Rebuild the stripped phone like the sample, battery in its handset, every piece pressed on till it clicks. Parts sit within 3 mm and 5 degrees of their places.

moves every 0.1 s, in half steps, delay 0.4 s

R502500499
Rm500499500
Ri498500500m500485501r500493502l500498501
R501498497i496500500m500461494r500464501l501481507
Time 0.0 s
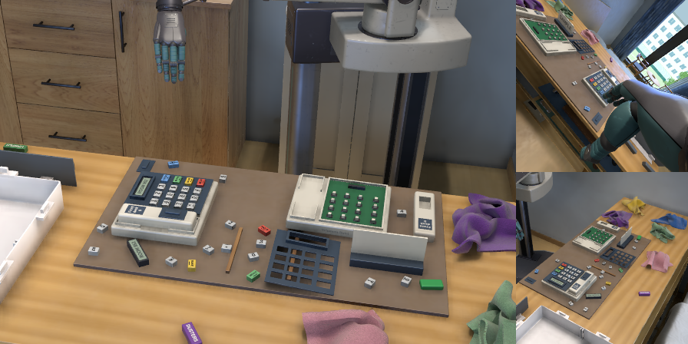C533 R455702678500600500511500401093t515490622i521603619m504605623r487605619l472601598e473654709

Ri495500500m501442477r501442485l504457503
Rm502449466r503439464l509440482
Rm502470470r504461462l509452467
Rr503484472l507474470
Rm501497493l503492483
Rm500499498l502498495
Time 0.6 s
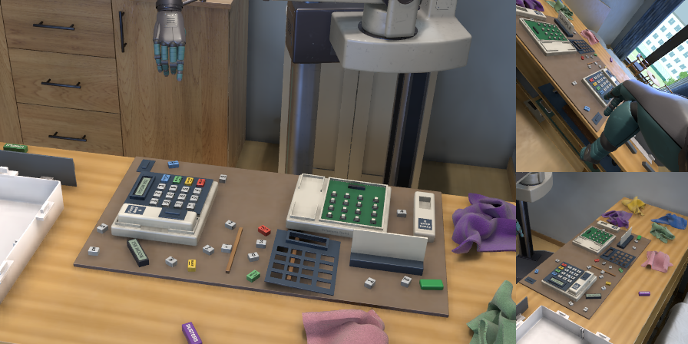C533 R455702678500600500511500401074t515490622i517603619m505556611r487558615l474571605e473654710

R495498492500504504500t500504500i499497501r500499497l501500498
R484494479501512509500t500508500i499494502
R474498467500522512500t500510500i499491503
R467510455500532514500t500511500i500490503r500500499
R466518453500538514500t500511500i500490502
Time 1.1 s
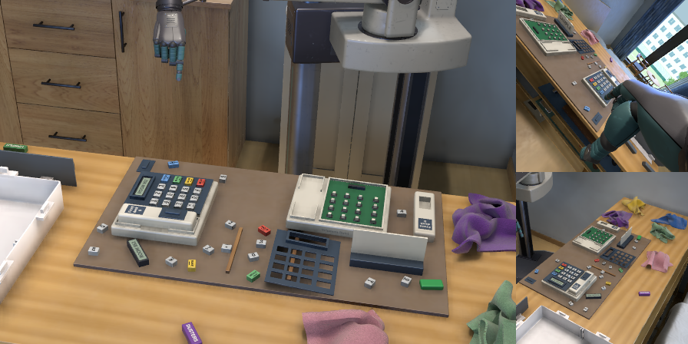C533 R455702678500600500511500401065t515490622i516603619m506536587r491532580l482532572e473654710

R471520457501542513500t500511500i500489502
R476520463502542511500t500510500i500489501
R480520465501542509500t500507500i500490501
R485520469500542507500t500506500i500490500
R491518475502542506500t500504500i500490500
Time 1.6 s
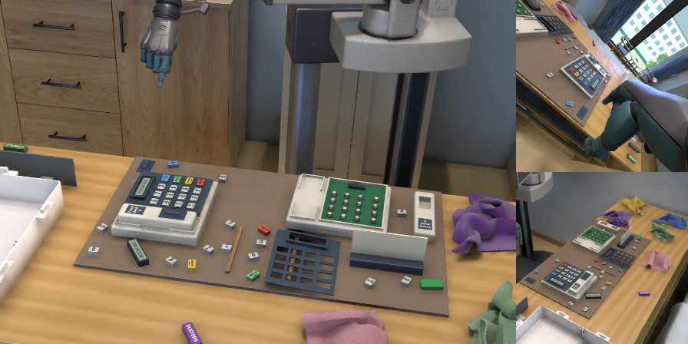C533 R445705667489599503481501402040t515507622i515588622m506536587r491531579l482533571e477656700

R498518478500542504500t500505500
R502518477501544502500t500506500i500494500
R509520477500544500500t500508500
R515520479497542499500t500508500
R519522481495542496500t500501499i500495499m500500499r500500499l501500500
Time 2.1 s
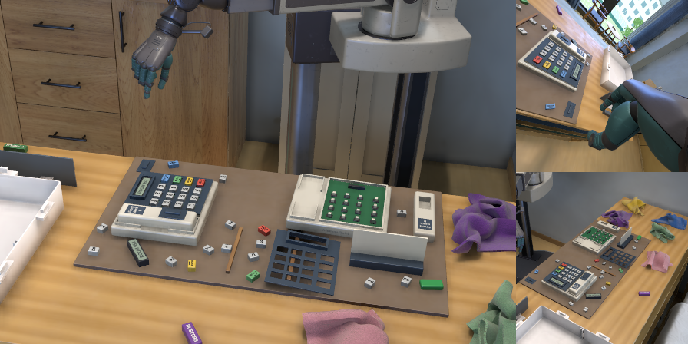C533 R441710661486599509448500414023t515516622i515573623m506536587r491531579l482533571e483659692

R522528479492542495500t501505498i501490499m500499496r500499496l501499497
R526536477492540495500t500502500i500501500m500501500r500500499l501500500
R527544476490540495500m500500501l500500501
R526554477490536495500
R522560479491528496500
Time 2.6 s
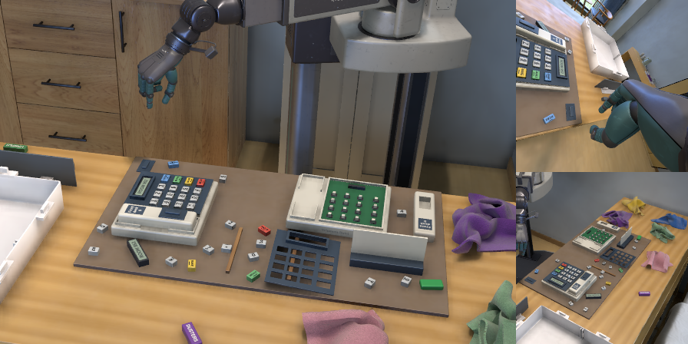C533 R445716656492599511419500442012t515524622i515566623m506536586r491531578l482533570e491664682

R515564483491520496500
R512566485493512497500
R508558490494508499500
R504542495
R502524496
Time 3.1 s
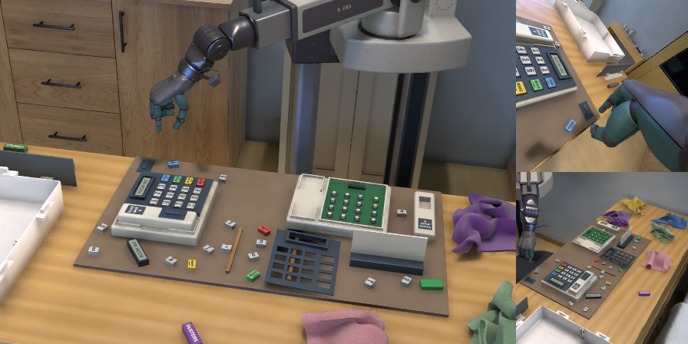C533 R451730650499600503405500470011t515527622i515569623m506536587r491532578l482532570e498675674

R501510497
R502502499
hold
hold
hold
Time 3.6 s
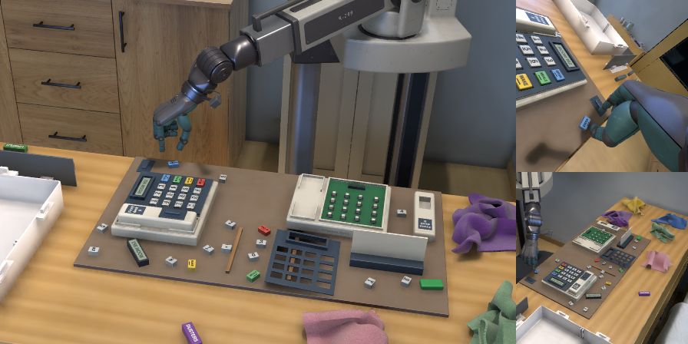C533 R452741649500600500403500475011t515527622i515569623m506536587r491532578l482532570e499686672

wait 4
R502498496
hold
hold
R502502499i500499500
R504510495t500497500i500503500
R509518492499498498500t500494500i500506500
R511524491t500493500i500507500
R509524492
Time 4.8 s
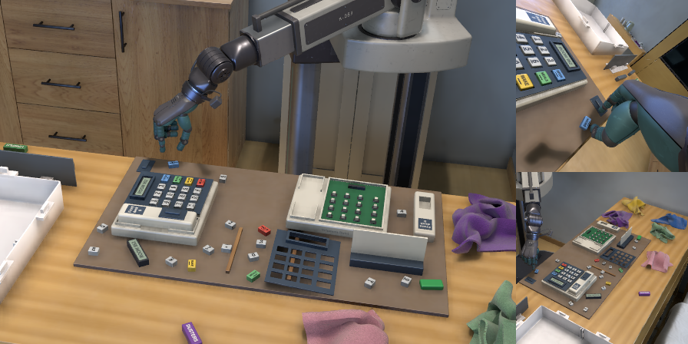C533 R452741648500600500403500474011t515527622i515569623m506536587r491532578l482532570e499686672

R506520494t500497500
R502512496
R501506497
R502504499
R502502499
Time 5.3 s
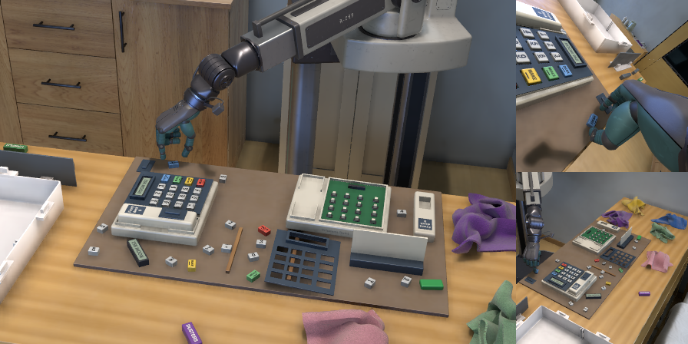C533 R454746647500600499404500474020t515520622i515575623m506536587r491532578l482532570e500690672

hold
hold
R501502497
R501504497
R502504499
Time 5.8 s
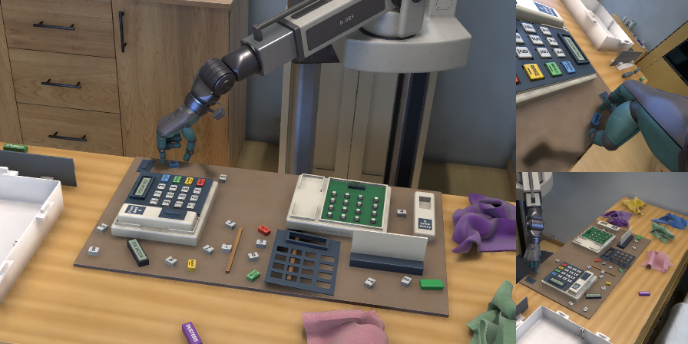C533 R454748647501600499404500474022t515519622i515576623m506536587r491532578l482532570e500692671

R502504499
R502504499
R501504497
R501504497
R502504499
R502504499
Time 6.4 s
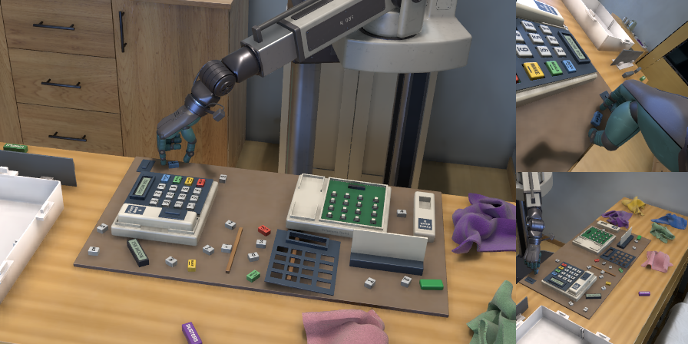C533 R454749647500600499404500474022t515519622i515576623m506536587r491532578l482532570e500693671

hold
R501504497
hold
R502504499
R500504500
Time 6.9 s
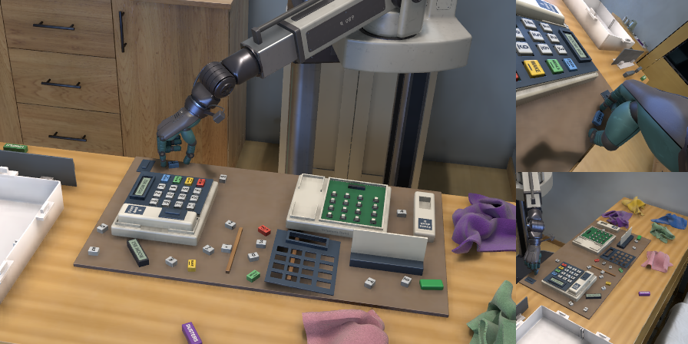C533 R454750647500600499404500474022t515519622i515576623m506536587r491532578l482532570e500693671

R500504500
R501500497
Rt499500500
hold
hold
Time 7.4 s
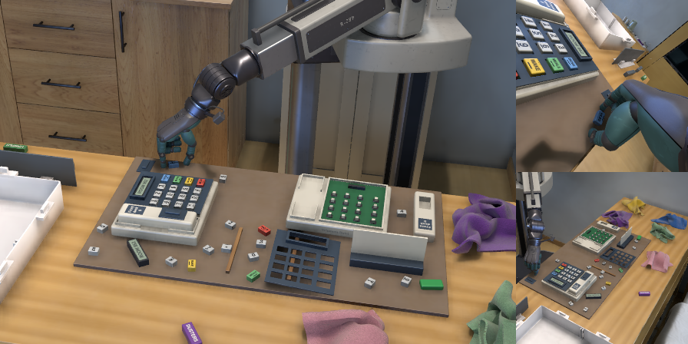C533 R454751647501600499404500474022t516519622i515576623m506536587r491532578l482532570e500694671

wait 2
R498498501501500502500t500501500i500499500
R498496501t500506499i500494500m500500499r500499499l501500499
R498496501501500502500t501511498i501489499m500498496r500499496l501499496
R500500500t501513497i501487498m500498496l502499496
Rt499499501i499499500m500501501r500500501l500501502
Rt499496501i499504500
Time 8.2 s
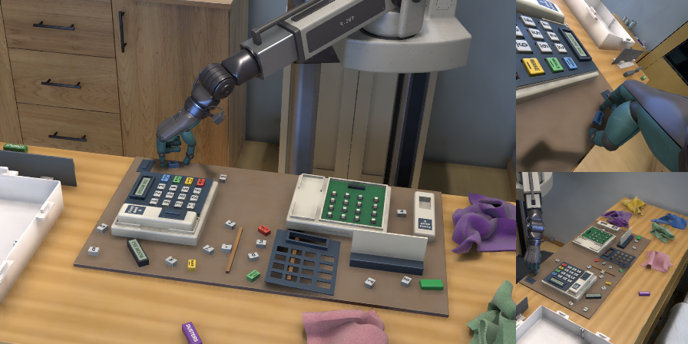C533 R454751647500600500404500474021t515519622i515575623m506536587r491532578l482532570e500694671

Rt500501500i500499500m500501502r500500501l500501502
Rt501509498i501491499m500498496r500499496l501500497
Rt501512497i501489498m500498496l502499496
Rt500499501i500503500m500501502r500501501l500500502
Rt500503500i500499500m500501503r500501502l500500503
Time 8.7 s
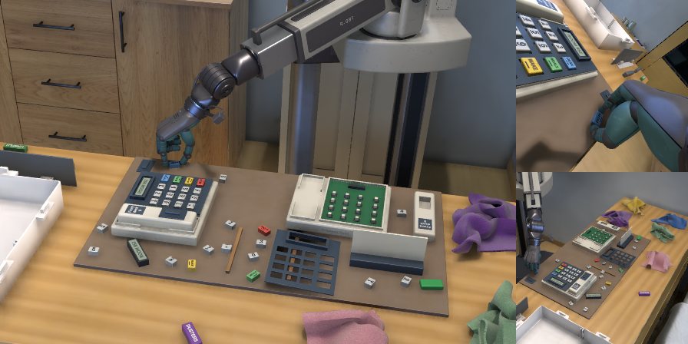C533 R454751647500600500404500474012t515525621i515568623m506536586r492531578l482532570e500694671

Rt500507499i501494499m500499498r500500498l500500499
Rt500510497i501490498l502499496
Rm500498496r500499496
R501496497t501511497i501489498m500498496r500499496l502500496
R502480496m500499496r500499496l501500496
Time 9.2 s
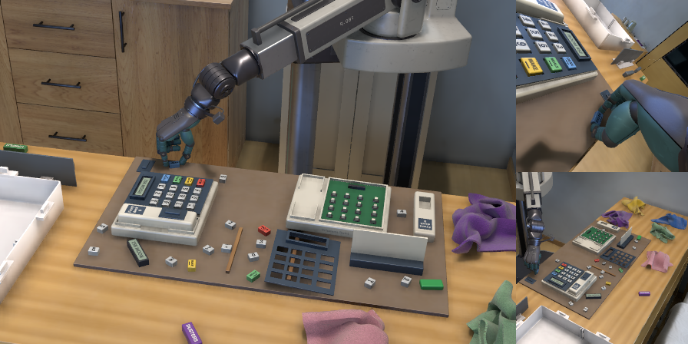C533 R454751647500600500404500474007t515529621i515566623m506535585r492531577l482532569e500694671

R506462491500496500500m500499496r500499496
R521448470502484499500m500499496r500499496l500499496
R537440443502470499500m500499496r500499496l500500497
R559448420502456499500m501499496r500499496l500500497
R574460408501444497500m501499496r500500496
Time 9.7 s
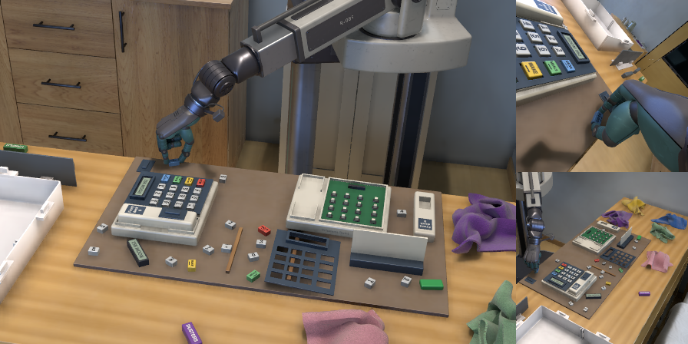C533 R454747647500600500404500473005t515529621i515566623m506533578r492529571l484531562e501691671

R587474405501440497500
R595482407501438497500m500500497r500500497l501501499
R602488414501436497500
R606492421501436497500
R612496427501434497500
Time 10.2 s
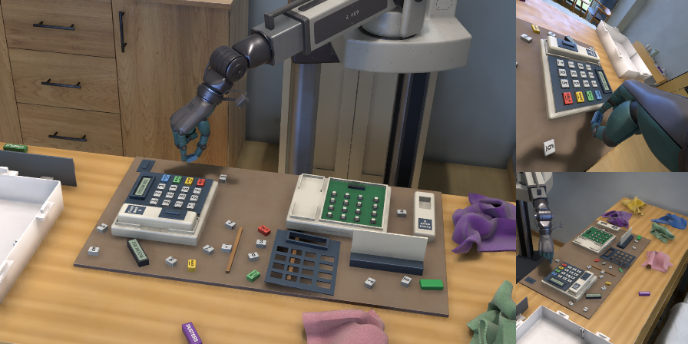C533 R468735629500600502420501440004t515529621i515566623m507532573r492529566l483530558e506681664

R619500434501432497500
R623500444501432497500
R624502452502432496500
R626502463502430496500
R629502473502428496500
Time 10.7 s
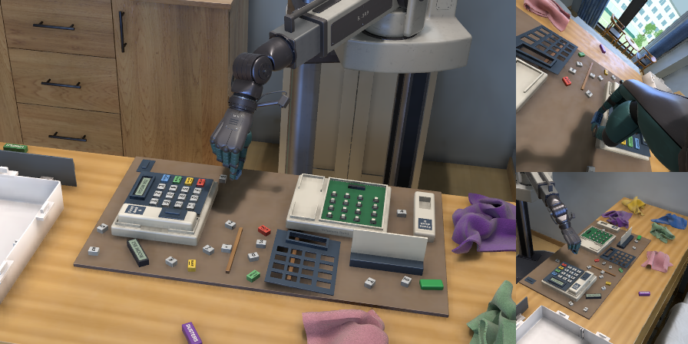C533 R496732608500600504467504406004t515529621i515566623m507532571r492528564l484531556e518678653

R633502482502424499500
R631502490502424499500
R627504503503422498500
R621506511503422498500
R612508517503424498500
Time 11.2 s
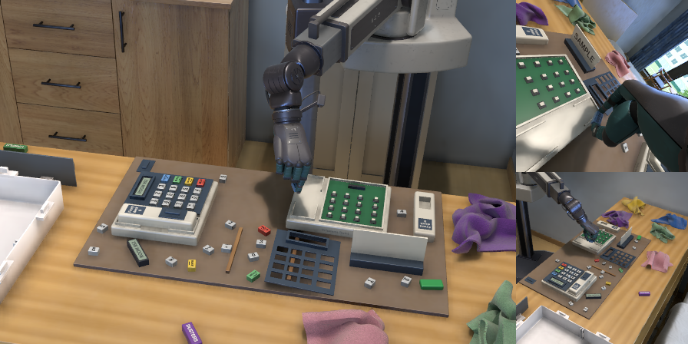C533 R530732598497600505530506405004t515529621i515566623m507532571r492528564l483531556e531677642

R598510521503430501500
R578514522503440501500
R559516519502450499500
R539520513502466499500
R521524508502482499500
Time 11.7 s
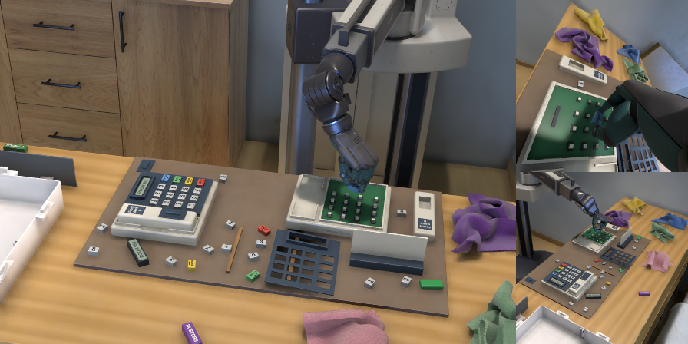C533 R561733600493600504585508447004t515529621i515566623m507532571r492528564l483531556e548678633

R508516502502492499500
R502506499
hold
hold
hold
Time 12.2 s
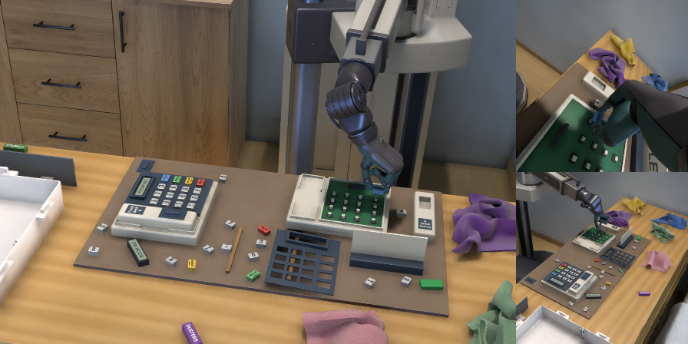C533 R573738604491600502597509478004t515529621i515566623m507532571r492528564l483531556e558681629

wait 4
R497502499
hold
hold
hold
R499502498501500497500
R496504498501500494500
R496508498503500493500
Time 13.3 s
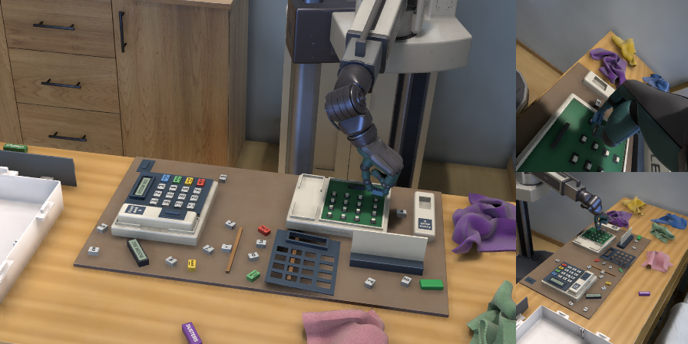C533 R573738604491600502597509479004t515529621i515566623m507532571r492528564l483531556e558682629

R499510498
R499510498
R499510498
R500510500
R502508499
R502506499
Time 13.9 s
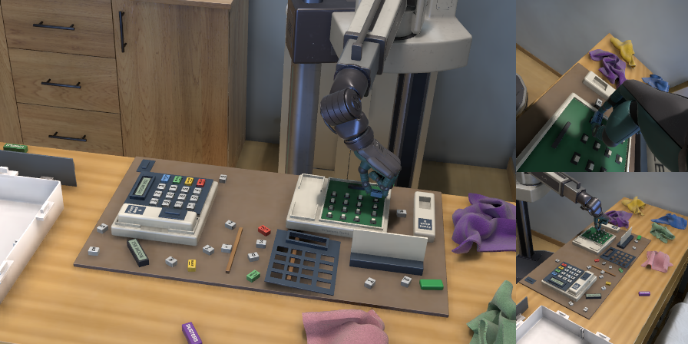C533 R573740604495600503598506479004t515529621i515566623m507532571r492528564l483531556e556684628

R499506498
R499504498
hold
hold
hold
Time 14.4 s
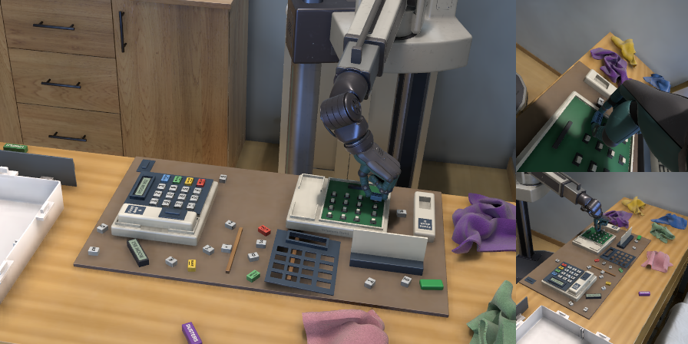C533 R573742604495600503598506479004t515529621i515566623m507532571r492528564l483531556e556686628

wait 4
Rt501506498i501494499
Rt500501500i500499500r500500499
Rt500499500i500501500r500501500
Rr499500500
Rt500499500i500501500r499500500
Rt500499500r500500499
Rt500496500i500505500r500500499
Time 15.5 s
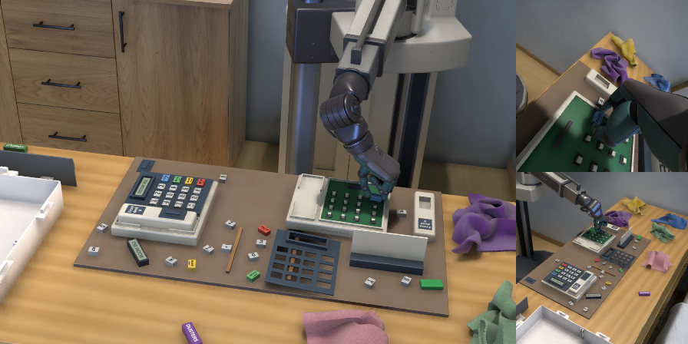C533 R573742604495600503598506479005t515529621i515566623m507532571r492528564l484531556e556686628

Rt500495500i500507500m500502505r500500504l500500506
Rt500497500i500507500m500501506r500499506l500500505
Ri500505499m499503509r499502509l499500507
Rm499502509r499502506l500499507
Ri499500500m499502506r499503506l499501508
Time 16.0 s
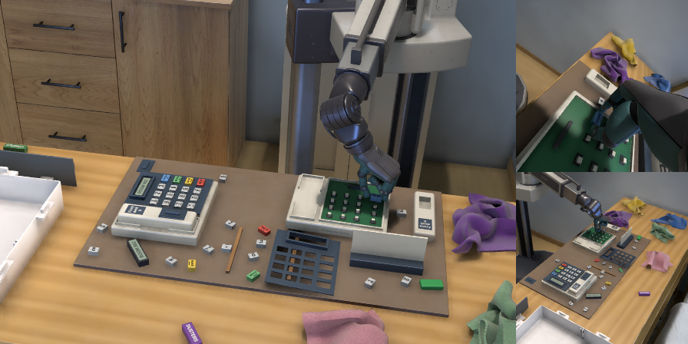C533 R573743604495600503598506479009t515526622i515568623m507532571r492529565l484531556e556686628

R502500499t500499500i499498500r500501503l500501503
Ri500497500m500501503r500501502l500501503
R502498499t500497500i500501500m500501503r500500501l500501502
R501494497
R499488498m500501502l500501502
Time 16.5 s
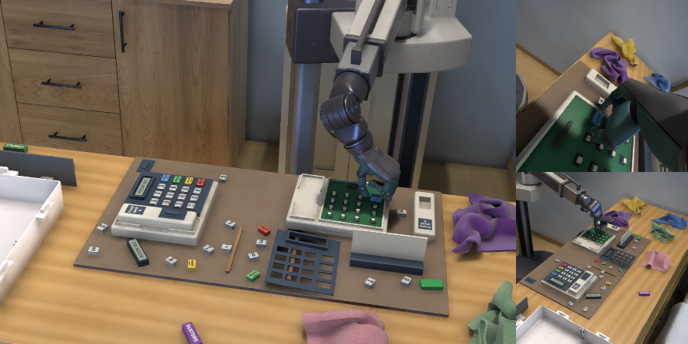C533 R573743604495600503598506479017t515523622i515575622m506535582r491530575l483531566e556686628

R494478499499500503500
R486476500500500507500t500503500i500498500
R469488500499500513500t500505500i500496500
R466500503499500513500
R481502500t500504500i500496500
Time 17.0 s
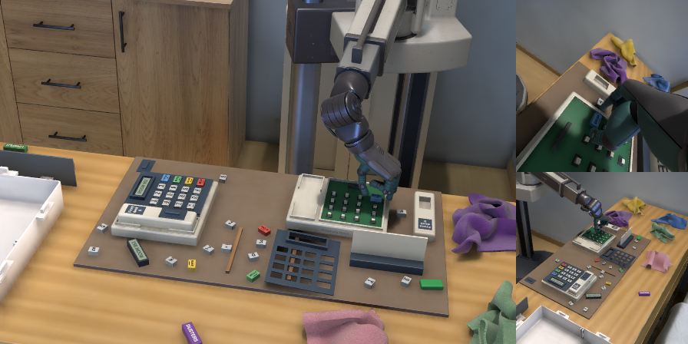C533 R573741604495600503598506479020t515521622i515575623m506536586r491531578l482532569e556685628

R494500499i500497500
Rt500499500i500499500
Rt501504499i501496499m500499499r500500498l500499500
Rt500499500i500501500m500500501r500500499l500500501
hold
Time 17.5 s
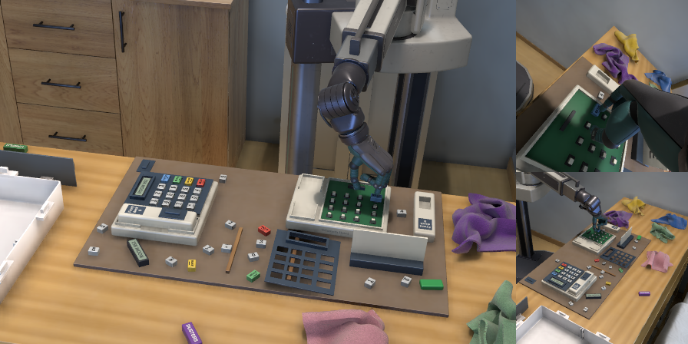C533 R567738605487599502597513479013t515526622i515571623m506537586r491531578l482532570e555681629

Rt500503500i500498500m500500499r500500499l501500500
Rt501509498i501491499m500498496r500499496l501499497
Rt501511497i501489498l502499496
R501502497501500502500t500498501i500504501m500500501r500500501l500501502
R501508497503500501500t499495502i499507501
R502512499t500499501i500502501m500501502r500500501l500501502
R502512499t500497501i500501500m500501501r500500501l500501501
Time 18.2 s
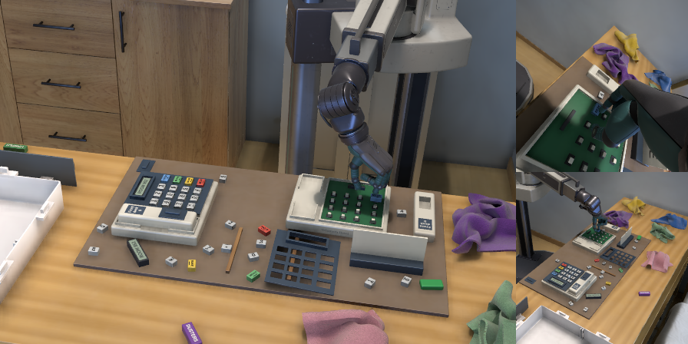C533 R567738605487599502597513479006t515529621i516566622m506536585r491531577l482532569e555681629

R500512500
R499518498l500500501
R499520498501500502500t500498500i499503500r500500499
Ri499504500r500500499
Ri499505501
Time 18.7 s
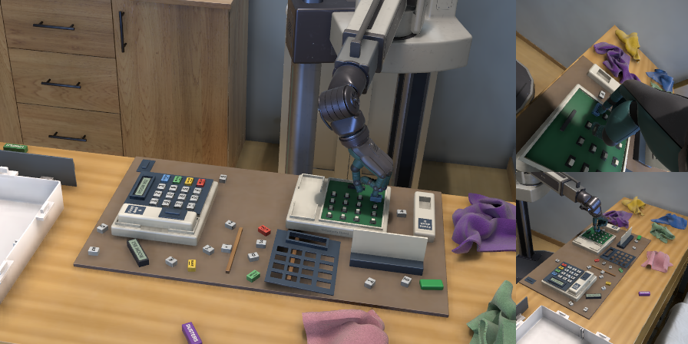C533 R567740605487599503597514479005t515531621i516566623m506536586r492531578l482532569e555682628

Ri499506500
Ri499507500
R494512499
R494502499i499508500
R497492499i499508500
R499482498
R498472489501506502500t500497500i500502500
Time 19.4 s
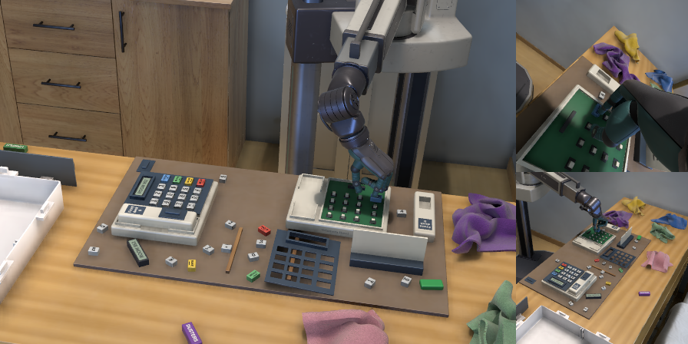C533 R568740605488599503597512479008t515527622i515565623m506536586r492531578l482532570e555683628

R489470467500520500500t500494500i501502500
R476474439499538498500t500494500
R461484416498556497500
R446488399495568496500i500501500
R434492395495572496500
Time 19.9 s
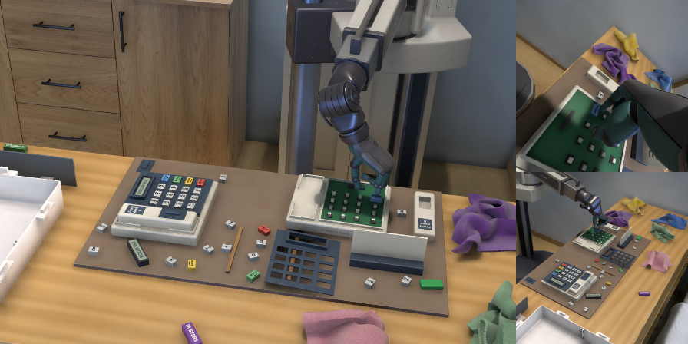C533 R567737604487599504596514477013t515527622i514573623m506536586r492531578l482532570e555679628

R426496398495572496500
R418500400493570497500
R411500407493570500500
R404502416493570500500
R400504424493568500500
